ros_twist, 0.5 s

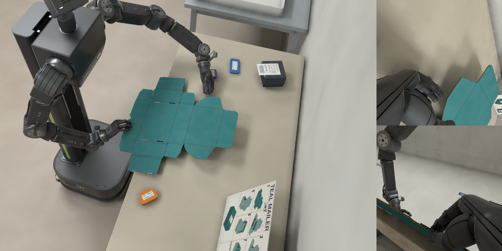R 278 -34 785, 74 62 -26, 20 18 96, 0, tips 13 33 104, 17 44 106, 6 46 105, -10 46 103, -23 42 92. L 587 247 874, 16 -98 8, -52 -1 86, 39, tips 13 -13 104, 18 -65 105, 3 -65 105, -10 -66 102, -23 -68 92. Base. Camera 795 -928 2373, -13 52 -84, 95 32 6

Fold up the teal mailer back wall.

right_twist: {linear: {x: 0.004, y: -0.001, z: -0.011}, angular: {x: 0.03, y: -0.05, z: 0.01}}
right_gripper: {position: 0.000}
right_thumb: {thumb_x: 0.000, thumb_y: 0.000, thumb_z: 0.000}
right_index: {index_x: 0.000, index_y: 0.000, index_z: 0.000}
right_middle: {middle_x: 0.000, middle_y: 0.000, middle_z: 0.000}
right_ring: {ring_x: 0.000, ring_y: 0.000, ring_z: 0.000}
right_little: {little_x: 0.005, little_y: -0.001, little_z: -0.001}
left_twist: {linear: {x: -0.001, y: 0.000, z: 0.000}, angular: {x: 0.00, y: 0.00, z: 0.00}}
left_gripper: {position: 0.040}
left_thumb: {thumb_x: 0.000, thumb_y: 0.000, thumb_z: 0.000}
left_index: {index_x: 0.000, index_y: 0.000, index_z: 0.000}
left_middle: {middle_x: 0.000, middle_y: 0.000, middle_z: 0.000}
left_ring: {ring_x: 0.000, ring_y: 0.000, ring_z: 0.000}
left_little: {little_x: 0.000, little_y: 0.000, little_z: 0.000}
cmd_vel: {linear: {x: 0.000, y: 0.000}, angular: {z: 0.000}}
